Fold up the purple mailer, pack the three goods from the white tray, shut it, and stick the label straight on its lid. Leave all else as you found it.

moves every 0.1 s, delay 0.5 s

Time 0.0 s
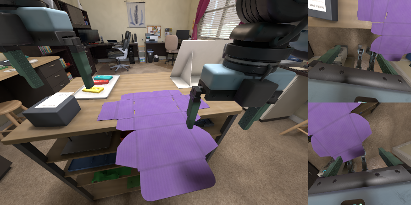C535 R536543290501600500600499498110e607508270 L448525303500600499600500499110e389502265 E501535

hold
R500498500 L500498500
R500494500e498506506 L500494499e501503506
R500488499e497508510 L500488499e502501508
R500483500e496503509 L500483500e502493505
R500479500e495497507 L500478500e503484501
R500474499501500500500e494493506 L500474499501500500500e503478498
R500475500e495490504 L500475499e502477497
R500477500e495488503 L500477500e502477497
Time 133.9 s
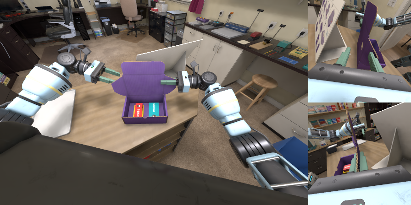C551 R508582352400507507507500600004e580589273 L454581354594534493493499400054e380574286 E512551

L505500495
L508500492
L512500492
L514500495
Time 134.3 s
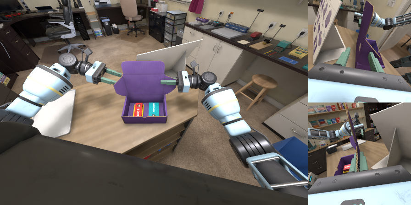C551 R508582352401507507507500600003e580589273 L456581353594534493493499400054e380575286 E512551

L516500498
L517500501500500500494
L519500505
L519500508500500500480
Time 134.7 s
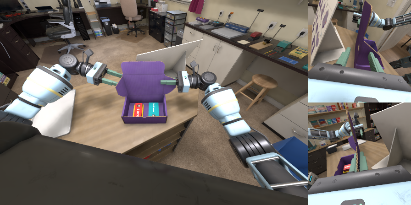C551 R508582352400507507507500600003e580589274 L458581351594534493493499400054e379575285 E512551

L513500508
L507500506500499500472
L504500504
L503500503e501497503
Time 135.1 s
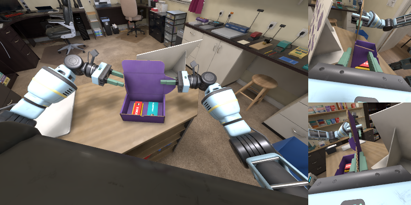C551 R508582352401507509509500600003e580590273 L466581351594534493492499400049e382577287 E512551

L502500502
hold
hold
hold
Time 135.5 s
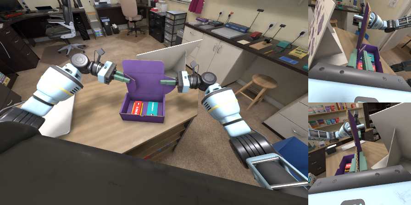C551 R508582352401507508508500600003e580590273 L469581353594534493493499400009e385578289 E512551

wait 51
R500499500499499500512
R504499500499498500524
R517499499499499498500 L501500501
R532499498499499496534
R548500498499499494500e529489496 L497500501501500500493
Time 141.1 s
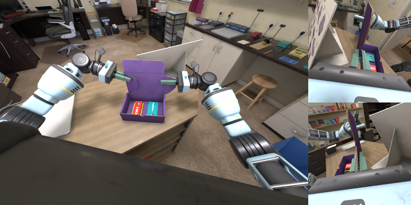C551 R508582352401507509509500600002e580590273 L470581354594534493493499400007e385577290 E512551

R551499499499499493534e530485497
R542499508499500490500 L500500500500500500500
R527499519499499488513
R511499527499499487500
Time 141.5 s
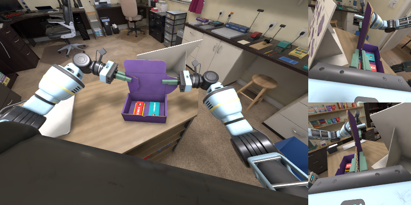C551 R512581352401508507507501600005e581589274 L471581354594534493493499400006e386577290 E512551

R498499527499500488500
R485499514500500492500
R479500497
R483500483
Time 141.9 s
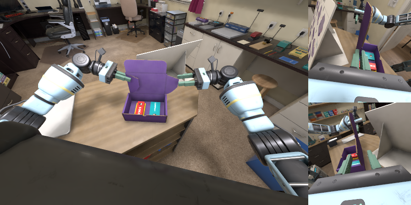C551 R532581355403523506506502600054e591579276 L470581354594534493492499400005e386577290 E512551

R491499475
R493499475
R490499480
R486499486e506506493
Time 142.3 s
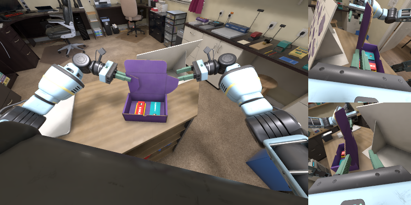C551 R528580361406534505506502600054e586571282 L470581354594534493492499400005e386577290 E512551

R486499491e503503496
R491499495e500502499
Re499502499
hold
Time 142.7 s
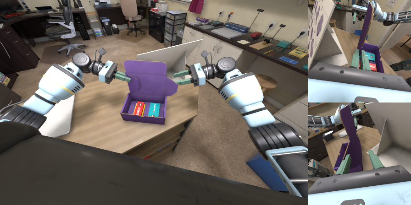C551 R524580352406534506507501600053e592579275 L470581354594534491490499400006e386577291 E512551

R500499500500500500500
R499500499
R494500498501501500500
R490500496501502500500
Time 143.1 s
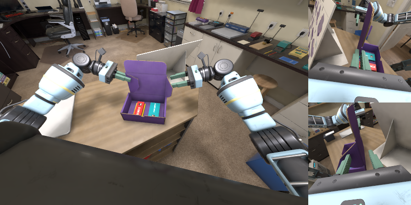C551 R520580349406534506506501600053e593580274 L470581354594534491491499400006e386577291 E512551

R486500498501502500500
R484500500500501500495
R481500504
R481500506500500500480
R485500506
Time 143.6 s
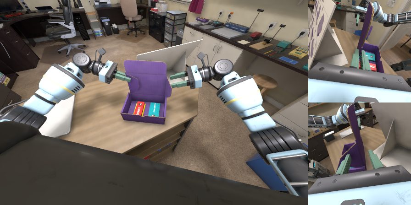C551 R519580349406534507507500600053e593581274 L470581354594534491491499400006e386577291 E512551

R491500504500500500472
R494500503
R494500501
R495500500
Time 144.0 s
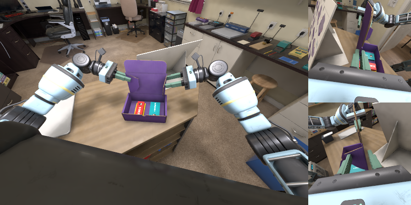C551 R513580349406534508508500600048e590582275 L470581354594534493492499400005e386577290 E512551

hold
hold
R496500500
hold
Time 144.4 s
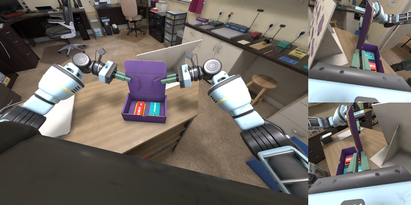C551 R509580351406534508509500600006e586581277 L470581354594534491491499400005e386577291 E512551

hold
R497500499
hold
hold
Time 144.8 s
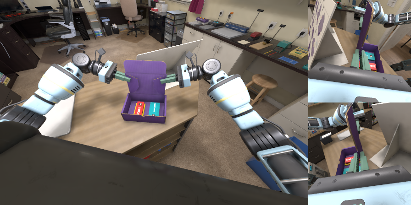C551 R508580351406534508508500600007e586581277 L469581354594534491491499400005e386577291 E512551

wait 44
L501499501501499500519
L498500501501500500500
L485500502
R500500499501501500500 L472498504500500501486
R500501494507501499500 L473486506501499504500
R499502489513500499500 L484473506501500509482
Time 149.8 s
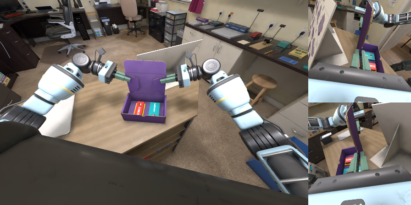C551 R508580351406534508508500600006e586581277 L469581354594534492491500400010e386577290 E512551

R500503485518500499500 L501466499501500512500
R500505482521500498500 L514467491501500513500
R500507481523501497500 L524473479501500513500
R499508482522501497500e514516479 L531479470501500512500e499483506
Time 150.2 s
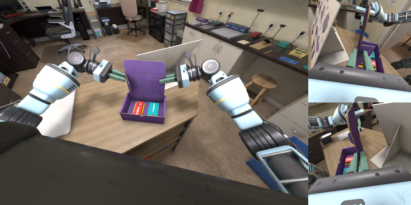C551 R507580350407534510509496600006e587582276 L461579356593536492492500400010e383574290 E512551

R500508485518500498500e511512483 L537491467501500509500
R500508489514499499500 L541500468500500507500
R500507493511500499500 L543506469500500506500
R500507494510500498500 L543507470501500506500
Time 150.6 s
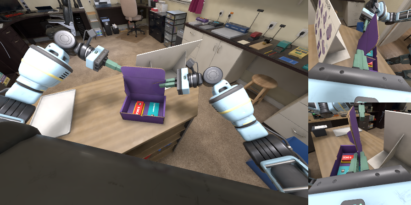C551 R506581344407532518508470595006e591588270 L464567354586551493491500400000e383567294 E512551

R501507494509500498500 L544507469501500505500
R501507494509500498500 L541507471500500505500
L525504483
L509502494
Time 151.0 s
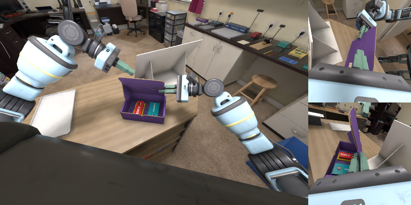C551 R506584338408528526508447585006e595594263 L480564340578562493491500400000e385563297 E512551

R501502501 L500500500
hold
R500502501500500500500
hold
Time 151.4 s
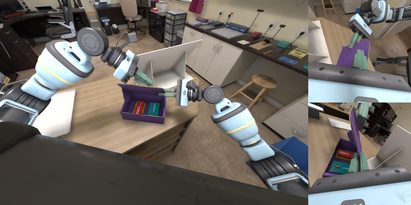C551 R506586335408526530507436577006e596597258 L498567328573568494492500400000e395564303 E512551

R500503500501500499500 L499504496500501501500
R500504499502500499500 L497509488500503502500
R500504498504500499500 L496514483501504504500
R500504499504501499500 L495517482501504505500
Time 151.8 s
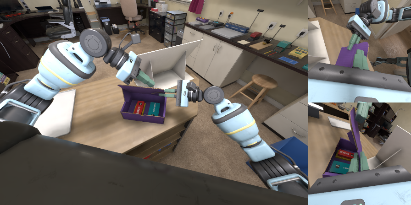C551 R506586335408526530507436577006e597597258 L498567327573568494492500400000e395564303 E512551

R501503500504501499500 L496519483500502506500e495499497
R502502500505501499500 L496521484500501508500
R503501500505501499500 L497523487501501509500
R503502500505501500500 L498525490501500508500
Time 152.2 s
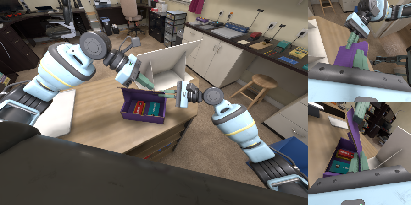C551 R505587334408526530506434575006e596598257 L497570323571570492488500401000e394564302 E512551

R502502499505501500495 L498527494500500508500
R502501499506501500495 L498527498500500508500
R502501499507501500500 L499528503500500507500
R501501498507501501500 L500528506500500505500
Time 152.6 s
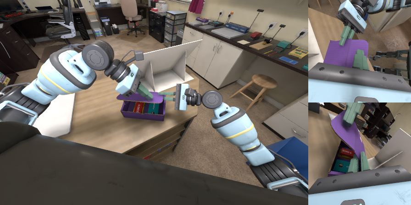C551 R505588333409525532504428570009e597599255 L496578317564576492487501401000e393565302 E512551

R501501497507500501500 L500527508
R500503495510500500500 L500526507500500502500
R500507494514500500500 L499525503
R499513491518500499500 L499524496
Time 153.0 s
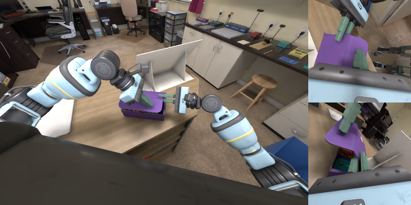C551 R505591332409524535503422562008e597601253 L496588316557582493487500401000e395567302 E512551

R499512492516499499500 L499519494
R499507495508499499500 L499510497
hold
hold
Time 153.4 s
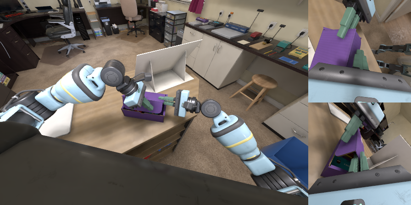C551 R505593330410520538503414552006e597603250 L496596318555583492486500401000e395570301 E512551

hold
R500504498498499499500 L502499502500502501500
R500500499497499500500 L504495502500503501500
R500496500497499500500 L506492502500503500500
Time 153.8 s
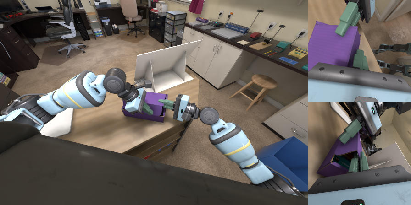C551 R505595329410513542502406535006e596607244 L496602316555583492486500401000e394573299 E512551

R500493500497500501500 L507491502501503499500
R499494501496500501500 L509493502
R498497501496500501500 L510496503
R498499501 L508498505500500500500
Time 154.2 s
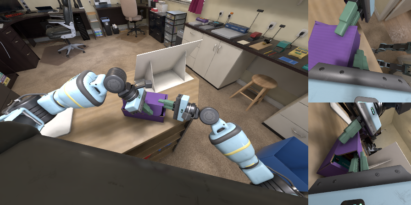C551 R505595329410514542503407537006e596607244 L496601316554584491484499401000e395573300 E512551

L506500506
R498500499499499500500 L505501506
L504502506
hold
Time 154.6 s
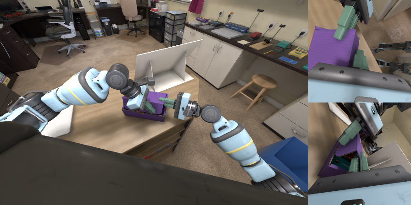C551 R506592329410515541504409542006e597606246 L499598317553584489481500402000e398572302 E512551

hold
hold
R497502497502499500500 L501503503
R497504496504499499500 L501505503
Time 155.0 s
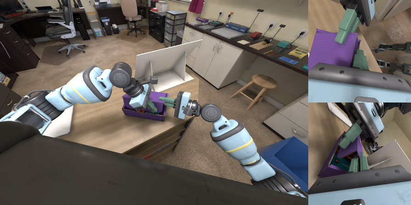C551 R506592330410515541504410543006e597606246 L501598318553584489481499402000e400572303 E512551

R497505495504499499500 L501506503
R496504495504498500500 L501505503
R496505495504498500500 L501505504
R496505494504498499500 L501504504
R496505494505498499500 L501503503
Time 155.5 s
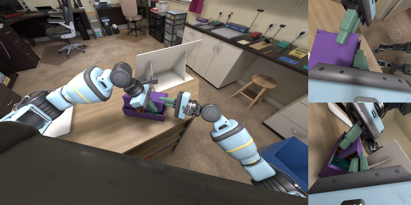C551 R506592330410515542504409542006e597606246 L501599318553584489481500402000e400572303 E512551

R495506493505497499500 L501502503
R495508493506497499500 L501502502
R495508493506497498500 L501501502
R495507493
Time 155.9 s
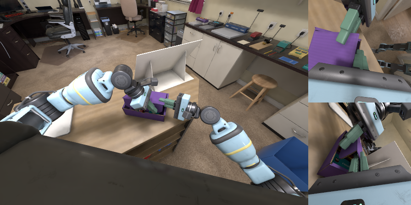C551 R506594329411513543503407536006e597607244 L501601318553584489481499402000e400573303 E512551

R495506494
hold
hold
L497493498
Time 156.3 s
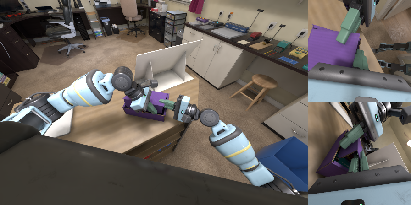C551 R506595329411511545502404528006e596608242 L501603318553584489481499402000e400574302 E512551

L492487493
L484476496
L479468503e484480499
R500502500 L479466514e486478501
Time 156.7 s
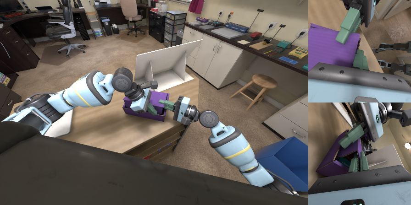C551 R506596328411510545502403525006e596609241 L501604317553584489481499402000e400574302 E512551

L482471522
L487487529
L492503532
L494514525
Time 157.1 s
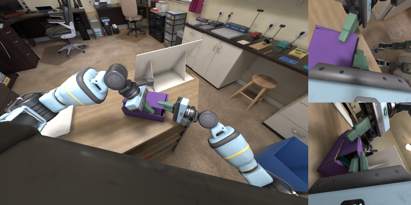C551 R505596327410511543501403525006e596609241 L495594316554584490481500402000e394569301 E512551

L494516516
L496511508
hold
hold
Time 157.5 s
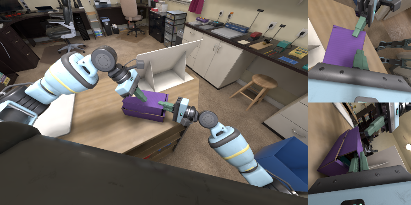C551 R505597327410511543501403525006e596609241 L489587326554584489481500402000e393564302 E512551

hold
hold
R500500500500500500511 L499501498
R502500499 L499502497
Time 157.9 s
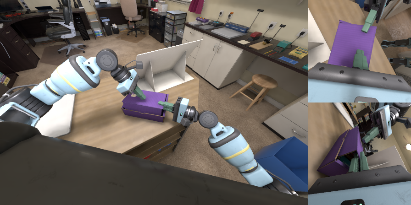C551 R505597327410511543500403525006e596609241 L487592332554584489481500402000e393566301 E512551

R514500497 L500502497
R527500495 L500502497
R535500494
R534499493 L500503498
R530494493e520492487 L499509496
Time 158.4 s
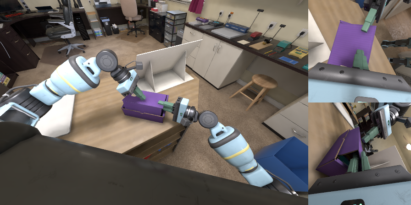C551 R505597327410511543501403526017e596609241 L487593331554584489481500402000e393566301 E512551

R526489493e519490490 L499517494
R521487493498501500500e518489491 L499522494
R517487493494503500500e520486492 L499519496
R512490495488507500500e525480496 L500515497
